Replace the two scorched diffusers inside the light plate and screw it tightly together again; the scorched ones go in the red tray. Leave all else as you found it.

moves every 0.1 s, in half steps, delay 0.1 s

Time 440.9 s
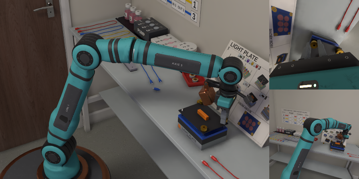C534 R584748568500600500453500412023

R498500501500532500500
R498500501500568500500
R498500501500598500500
R498500501500618500500
R497500500500624500500
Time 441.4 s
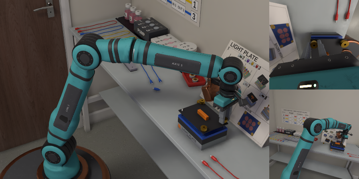C534 R584748568500600500418500442023

R497500501501626498500
R497500501501628498500
R498498502500628500500
R498498500500626500500
R498498501500626500500
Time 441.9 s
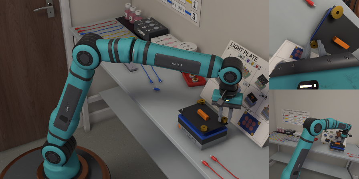C534 R583748568500600500408500539023

R498498501499626498500
R498498501499626498500
R497498500500624500500
R497498501500624500500
R498498501498624499500
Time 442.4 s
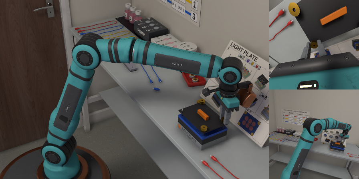C534 R583748568500600500484500599023

R498498500498626500500
R498498500500626500500
R498498501500626500500
R498498501498624501500
R497498500499624501500
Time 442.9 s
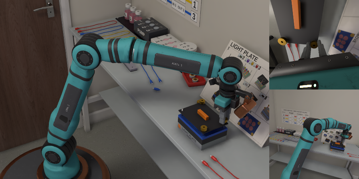C534 R583748568500600500575500566023

R497498500500624500500
R497498501500626500500
R498498502500626500500
R498498500500624500500
R498498500500624500500
